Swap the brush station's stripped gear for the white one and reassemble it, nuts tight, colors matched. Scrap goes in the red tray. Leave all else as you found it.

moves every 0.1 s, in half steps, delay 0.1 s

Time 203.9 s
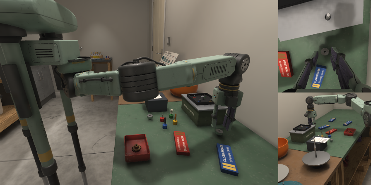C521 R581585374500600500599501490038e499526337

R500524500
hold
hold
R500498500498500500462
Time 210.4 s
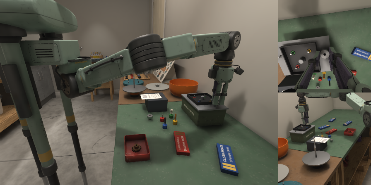C521 R585565395500600500488500401025e505511352

R500500500500614500500
R500500500500614500500
R500500500500612500500e500504498
R500500500500612500500
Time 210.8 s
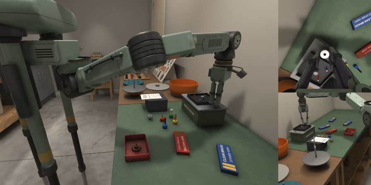C521 R585565395500600500425500433025e505510353

R500500500500612500500e500500500
R500500500500612500500e500508496
R500500500500612500500
R500500502500606500500
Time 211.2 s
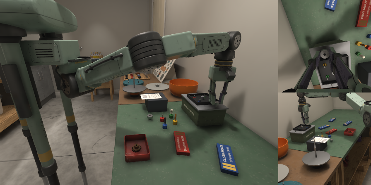C521 R585565395500600500402500520025e505511353

R500500502500566500500
hold
hold
hold
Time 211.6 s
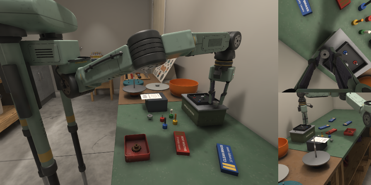C521 R585565395500600500424500565025e505509353

R500500502500500500510
R500500502500500500509
hold
hold
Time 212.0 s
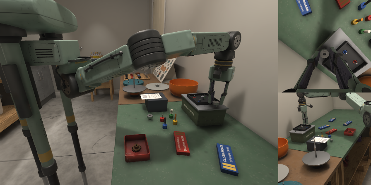C521 R585565395500600500424500565029e505509353

R500500498500476500500
R500500498500434500500
R500500500500404500500
R500500500502396500500
